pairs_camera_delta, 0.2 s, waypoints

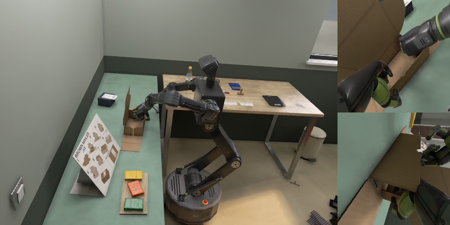R -291 24 2083, -87 34 36, -16 49 -86, 0, tips 14 34 108, 20 47 107, 6 46 65, -10 43 56, -22 42 51. L -191 63 1940, 7 88 46, 96 6 -28, 23, tips 16 -19 106, 17 -70 107, 7 -44 69, -10 -42 61, -22 -40 54. Base. Camera 1130, 9 -86 -50

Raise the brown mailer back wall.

R: position x=+2 y=+9 z=+4 rotation rx=+0.3 ry=-1.1 rz=+2.4 thumb thumb_x=+5 thumb_y=+20 thumb_z=-14 index index_x=+3 index_y=-12 index_z=-10 middle middle_x=+0 middle_y=-1 middle_z=-1 ring ring_x=+0 ring_y=-1 ring_z=+0 little little_x=+0 little_y=+0 little_z=+0 | L: position x=+0 y=+29 z=-51 rotation rx=+1.5 ry=+10.8 rz=+12.3 thumb thumb_x=+0 thumb_y=-1 thumb_z=-1 index index_x=+0 index_y=-2 index_z=+0 middle middle_x=+0 middle_y=+0 middle_z=+5 ring ring_x=+0 ring_y=+1 ring_z=+4 little little_x=+1 little_y=+0 little_z=+5 | base forward=+0 left=+0 turn_left=+0.0
